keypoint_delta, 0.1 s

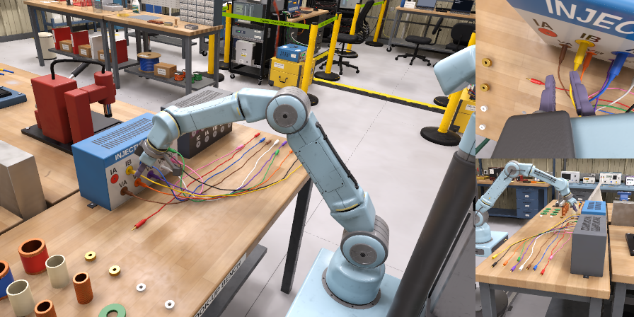R -257 578 896, -51 86 3, 5 -1 100, 22. Camera 1596, 3 50 87, 100 -6 0

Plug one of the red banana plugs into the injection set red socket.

R504505499511500472491500470
